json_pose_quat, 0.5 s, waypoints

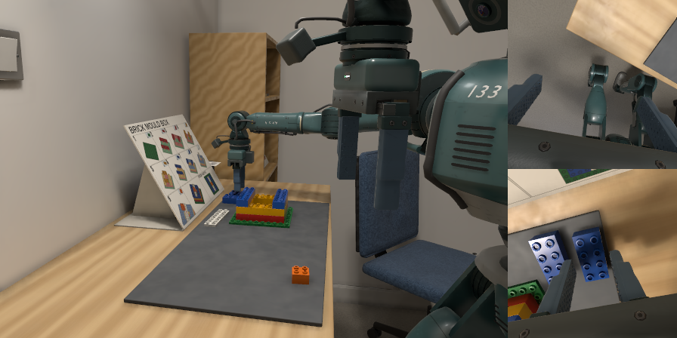R 441 -642 50, -1 0 -100, -29 -96 0, 40. L 350 226 272, 0 0 -100, 0 -100 0, 110. Base. Camera 499 632 368, -8 -98 -20, -100 8 2
{"right": {"position": [0.441, -0.642, 0.050], "rotation": [0.001, -0.989, 0.148, 0.004], "gripper": 0.040}, "left": {"position": [0.350, 0.226, 0.272], "rotation": [0.000, 1.000, 0.001, 0.000], "gripper": 0.110}, "base": [0.000, 0.000, 0.000]}

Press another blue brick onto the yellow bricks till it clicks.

{"right": {"position": [0.439, -0.642, 0.040], "rotation": [0.000, -0.989, 0.147, 0.004]}}
